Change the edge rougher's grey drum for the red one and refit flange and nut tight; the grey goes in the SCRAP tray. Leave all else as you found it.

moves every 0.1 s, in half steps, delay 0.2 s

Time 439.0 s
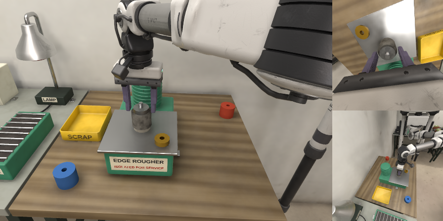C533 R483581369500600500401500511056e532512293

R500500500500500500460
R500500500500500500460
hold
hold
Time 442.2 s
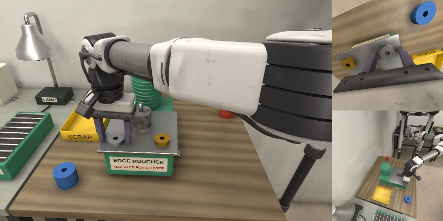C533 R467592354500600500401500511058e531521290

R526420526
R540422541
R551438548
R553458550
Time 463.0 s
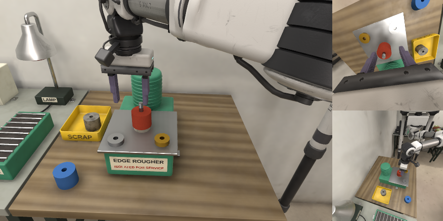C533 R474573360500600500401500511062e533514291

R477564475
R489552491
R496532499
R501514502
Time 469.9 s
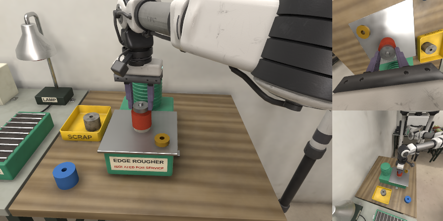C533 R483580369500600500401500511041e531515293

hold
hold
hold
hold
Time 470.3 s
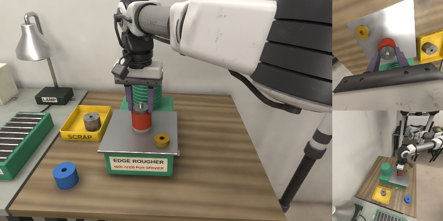C533 R483581369500600500401500511056e531515293

hold
R500500500
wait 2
R500488500
R502474499
R505454495
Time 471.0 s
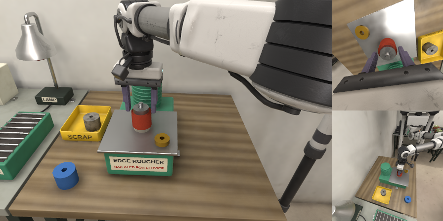C533 R483579369500600500401500511058e531515293

R511444487500500500503
R525458470
R541484453e544494455
R551514443e549510445
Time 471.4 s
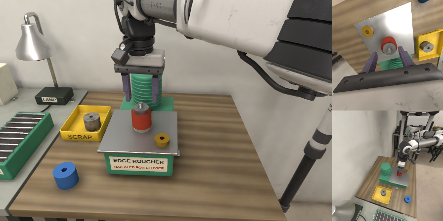C533 R486571366500600500401500511058e535510290

R551536443
R541556453
R528564467
R514554484
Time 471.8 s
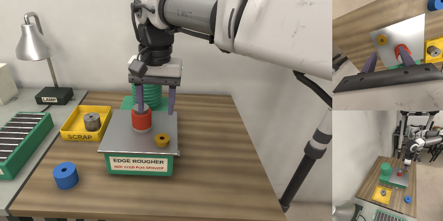C533 R496579354500600500401500511061e545513279

R507538494
R502518499
hold
hold
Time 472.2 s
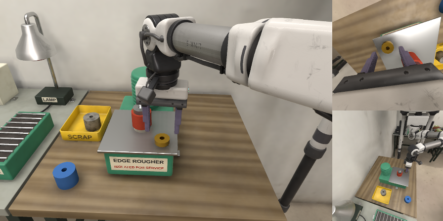C533 R498585353500600500401500511061e547516277

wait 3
R500508500
R500518500500500500495
R501532502
R499540502
R498536501
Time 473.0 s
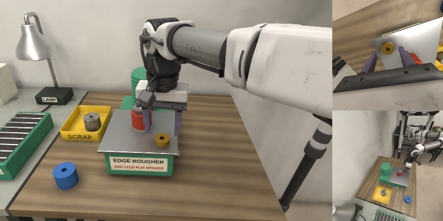C533 R498589353500600500401500511061e546518277

R500526500
hold
hold
R500500500
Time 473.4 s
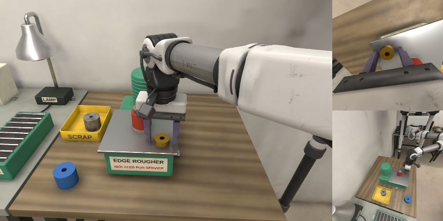C533 R498595353500600500401500511056e545521277

R500500500500500500460
R500500500500500500460
R500500500500500500460
hold
R500500500500500500460
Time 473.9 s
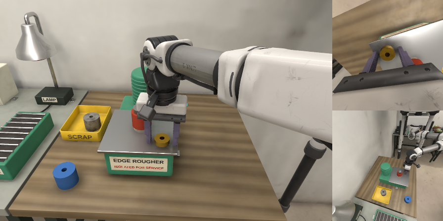C533 R498595353500600500401500511040e545520277

hold
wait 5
R500490500
R500476500
R498454501
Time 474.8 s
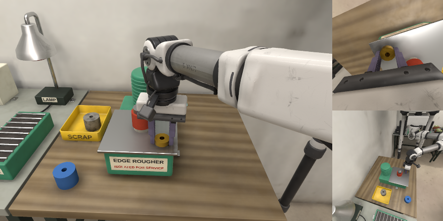C533 R498594353500600500401500511036e545520277

R495434504
R485420514e495470514
R476416527
R466424541
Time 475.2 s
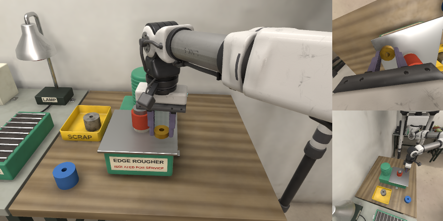C533 R496582354500600500401500511036e545515279

R457436549
R457454549
R462470542
R470494533
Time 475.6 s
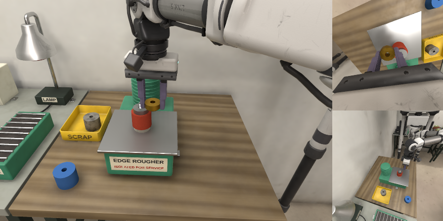C533 R488568364500600500401500511036e538509288

R476516527
R486528516
R495524505
R500514500
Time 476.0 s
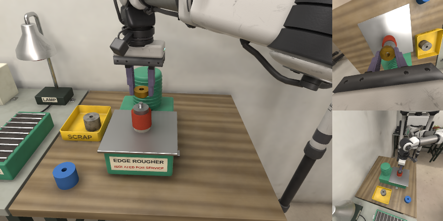C533 R483569369500600500401500511036e533510293

hold
R500500500
hold
hold
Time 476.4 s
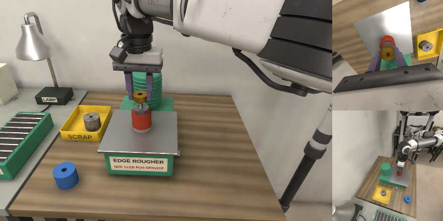C533 R483572369500600500401500511036e532511293

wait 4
R500506500
R500512500
R500514500
R500514500
hold
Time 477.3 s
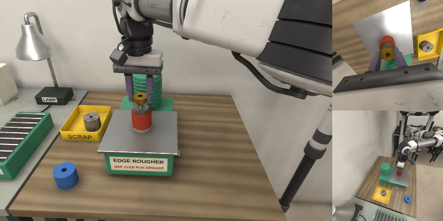C533 R483574369500600500401500511036e532511293

R500504500
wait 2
R500504500
R500508500500508500500
R499506498499546502500
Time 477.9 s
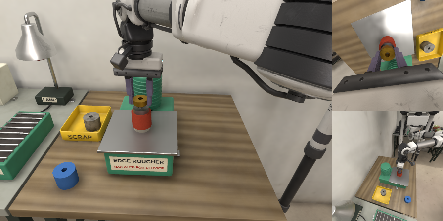C533 R483575370500600500401500511036e532512293

R499504498501588502500e495526495
R499504498500610500500
R498504499500616500500
R498504499501618502500
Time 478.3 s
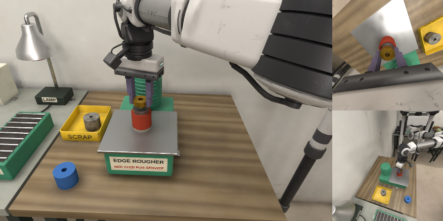C533 R483576370500600500414500550036e531516292

R498504499501618502500
R498504501500616500500
R498504501502616499500e495530497
R498504501502616499500
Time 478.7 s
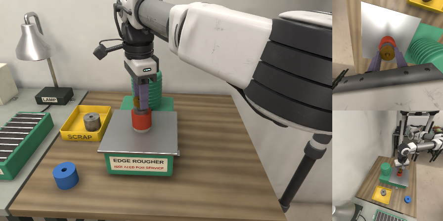C533 R483576369500600500479500598036e530520292

R498504501502618499500
R498504501502618499500
R498504501502618499500
R499504502502616499500
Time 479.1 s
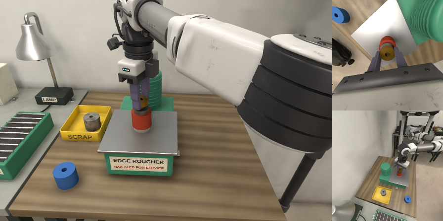C533 R483576369500600500558500581036e529525291

R499504502501616498500
R499504502501618498500
R499504502499618498500
R501504502499618498500e495522504
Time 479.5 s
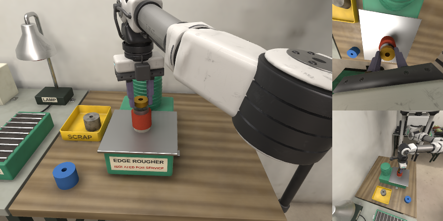C533 R483576369500600500600500501036e529528291

R501504502499616498500
R501504502499616498500
R501504502499618498500
R501504502499618498500e502482499
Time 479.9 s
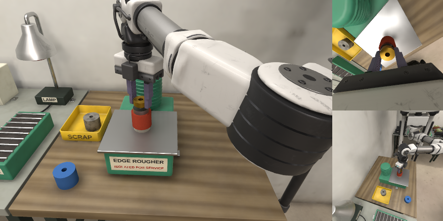C533 R483576369500600500576500435036e528532292

R502504501499618498500
R502504499499618498500
R502504499498616499500
R502504499498616501500
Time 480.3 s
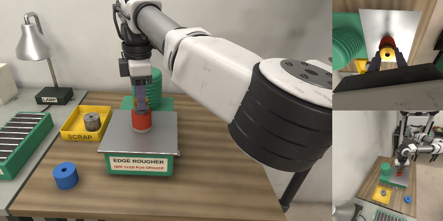C533 R483576369500600500502500400036e528530292

R502504499498608501500
R502504499498570501500
R501504498498528501500
hold
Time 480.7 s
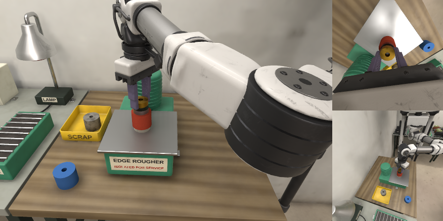C533 R483576370500600500431500428036e528532292

hold
R501504498498500501512
hold
hold
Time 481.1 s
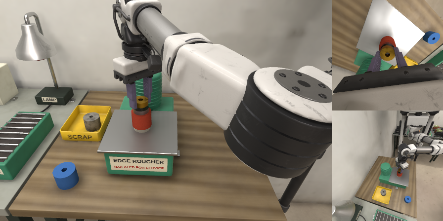C533 R483576370500600500427500432036e528532292

hold
R500500500500492500500
R500500500500454500500
R500500500500410500500
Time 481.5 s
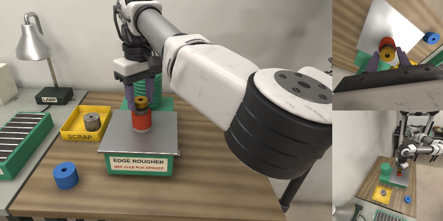C533 R483577369500600500428500430048e528532292

R500500500500388500500
R500500500500382500500
R500498500500382500500
R500498500500382500500
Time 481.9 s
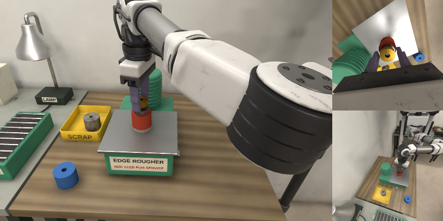C533 R483577369500600500493500400048e528530292

R500500500500382500500
R500500500500382500500e502490499
R500500500500384500500
R500500500500384500500
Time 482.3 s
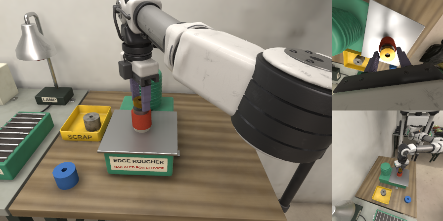C533 R483576369500600500570500429048e529526292

R500500500500382500500
R500498500500382500500
R500498500500382500500
R500498500500384500500
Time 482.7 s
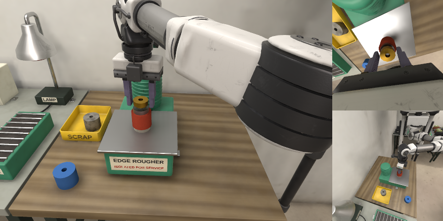C533 R483576369501600500600500505048e530523292

R500500500500384500500
R498500501501382502500
R500500500500382500500e504480501
R500500500500384500500
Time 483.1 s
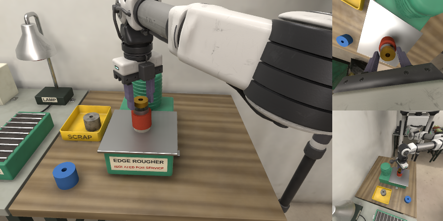C533 R483576369500600500554500584048e531517292

R500500500500384500500
R501498502500382500500
R500498500500382500500
R500500500498382501500e504478507
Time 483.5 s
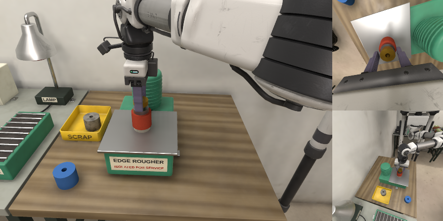C533 R483576369500600501473499596048e532512293

R500500500500382500500e498506501
R500500500500384500500
R500500500500384500500
R500498500500390500460
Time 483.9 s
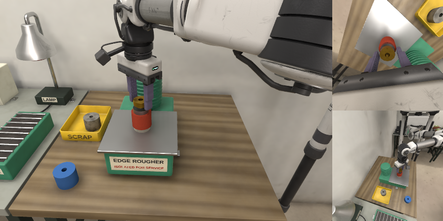C533 R483576369500600500415500553048e532510293

R500498500500430500460
R500500500500472500460
hold
R500500500500500500463
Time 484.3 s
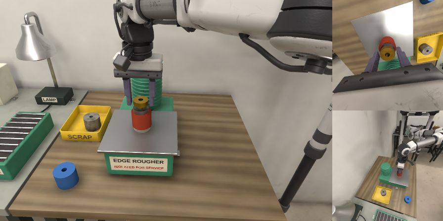C533 R483576369500600500400500503037e534505295

hold
R500500500500508500500
R500500500500548500500
R500500500500592500500e492532492
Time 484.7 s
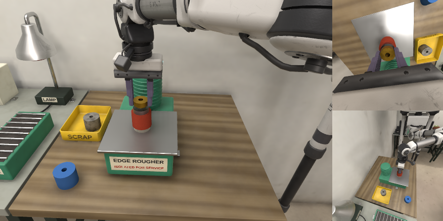C533 R483576369500600500400500508036e534506294

R500500500500614500500
R500500500500618500500
R500500500500618500500
R500500500500618500500
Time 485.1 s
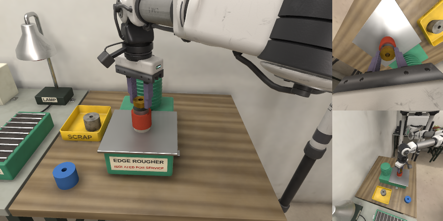C533 R483576369500600500437500578036e532512293

R500500500500618500500
R500500500500618500500
R500500500500618500500
R500500500500618500500
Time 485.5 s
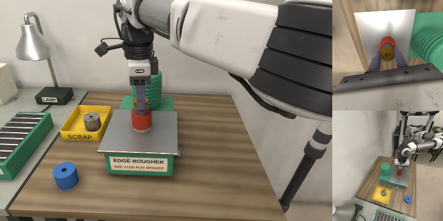C533 R483576369500600500517500599036e531517292

R500500500500620500500e495528497
R500500500500620500500
R500500500500618500500
R500500500500618500500
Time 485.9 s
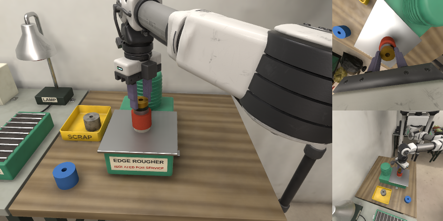C533 R483576369500600500585500552036e530523291

R500500500500618500500
R500500500500618500500
R500500500499618498500
R500500500499620498500
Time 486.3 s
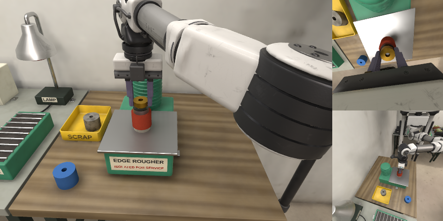C533 R483576369500600500598500481036e529526291

R500500500500620500500
R500500500500618500500
R500500500499618498500e495520504
R500500500500618500500
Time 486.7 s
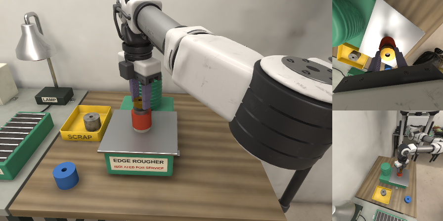C533 R483576369500600500540500408036e529530291

R500500500500618500500
R500500500500620500500e502482499
R500500500500620500500
R500500500500610500500
